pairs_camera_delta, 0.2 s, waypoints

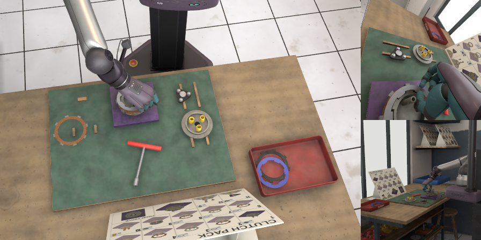R -115 -56 1196, 0 39 92, 92 36 -15, 3, tips 17 33 107, 19 57 108, 6 45 63, -10 43 56, -22 42 51. Base. Camera 1949, 4 -42 -90

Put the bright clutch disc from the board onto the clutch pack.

position x=+0 y=+2 z=+4 grip=-3 thumb thumb_x=+0 thumb_y=+4 thumb_z=-3 index index_x=+1 index_y=-5 index_z=-2 middle middle_x=+0 middle_y=+0 middle_z=+0 ring ring_x=+0 ring_y=+0 ring_z=+0 little little_x=+1 little_y=+0 little_z=+0 | base forward=+0 left=+0 turn_left=+0.0
